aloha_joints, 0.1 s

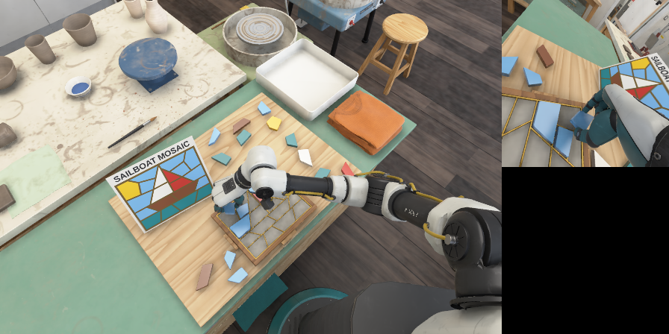R joints 3 36 103 48 -67 -19, 455 -355 66, 2 0 -100, 90 44 2, 20, tips 15 21 124, 15 67 125, 6 45 63, -10 41 57, -22 41 51. Torso joints 460. Base. Camera 330 -31 924, 8 -48 -87, -99 -13 -1
[0.045, 0.626, 1.806, 0.846, -1.169, -0.335, 0.21, 0.015, 0.021, 0.124, 0.015, 0.067, 0.125, 0.006, 0.045, 0.063, -0.010, 0.041, 0.057, -0.022, 0.041, 0.051, 0.460, 0.000, 0.000, 0.000]

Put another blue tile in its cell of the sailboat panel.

[-0.012, 0.845, 1.755, 1.271, -1.155, -0.707, 0.05, 0.016, 0.037, 0.121, 0.017, 0.052, 0.121, 0.006, 0.045, 0.063, -0.010, 0.042, 0.057, -0.021, 0.041, 0.051, 0.460, 0.000, 0.000, 0.000]
